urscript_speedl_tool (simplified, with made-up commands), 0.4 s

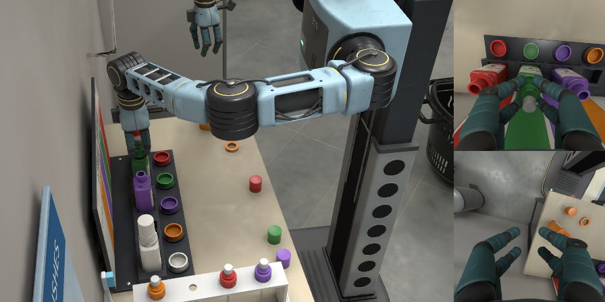R -58 789 1358, 0 100 0, 44 0 -90, 28, tips 19 -22 131, 19 22 131, -19 22 131, -19 -22 131. L -213 851 984, 0 100 0, 25 0 -97, 9, tips 19 12 132, 19 -13 131, -19 -13 131, -19 14 131. Base. Camera 1789, 0 66 75, 100 0 0

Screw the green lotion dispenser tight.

right: speedl(in_tool([0.000, 0.000, 0.000, 0.00, 0.00, 0.00]), a=5)
right: rq_move(192)
right: set_thumb([0.000, 0.000, 0.000])
right: set_index([0.000, 0.000, 0.000])
right: set_middle([0.000, 0.000, 0.000])
right: set_ring([0.000, 0.000, 0.000])
left: speedl(in_tool([0.001, -0.002, 0.000, -0.01, 0.01, 2.08]), a=5)
left: rq_move(255)
left: set_thumb([0.001, -0.021, -0.013])
left: set_index([0.000, 0.030, -0.017])
left: set_middle([0.000, 0.028, -0.016])
left: set_ring([0.000, -0.031, -0.015])
set_base([0.000, 0.000, 0.000])
